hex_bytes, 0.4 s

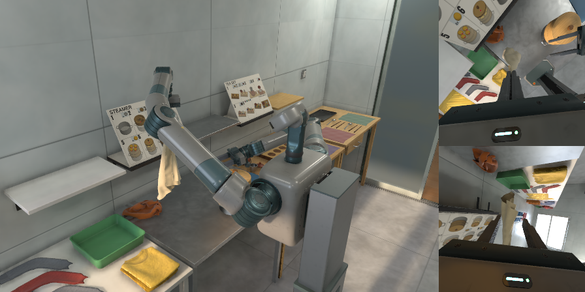R -31 793 1548, -91 25 -33, 34 0 -94, 60. L -234 573 1466, 1 100 0, 97 -1 22, 2. Base. Camera 1126, 1 40 92, 100 -1 0

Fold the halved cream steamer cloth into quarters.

8008008008008008008737E57F47E48047EDB94FFF800800800
